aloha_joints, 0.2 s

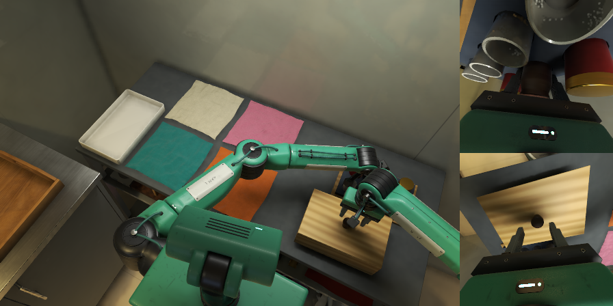R joints 105 54 -94 123 -79 91 -111, 470 -223 157, 0 1 -100, 0 100 1, 54. L joints 85 -15 -95 46 79 -49 17, 726 -282 43, 38 -44 -81, 75 67 -1, 58. Torso joints 528. Base. Camera -57 -93 1132, 48 27 -84, 48 -88 -1
[1.483, -0.266, -1.651, 0.802, 1.381, -0.863, 0.304, 0.52, 1.830, 0.938, -1.641, 2.148, -1.374, 1.596, -1.933, 0.49, 0.528, 0.000, 0.000, 0.000]

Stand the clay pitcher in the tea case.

[1.479, -0.267, -1.651, 0.800, 1.379, -0.861, 0.303, 0.43, 1.830, 0.938, -1.641, 2.148, -1.374, 1.596, -1.933, 0.49, 0.528, 0.000, 0.000, 0.000]
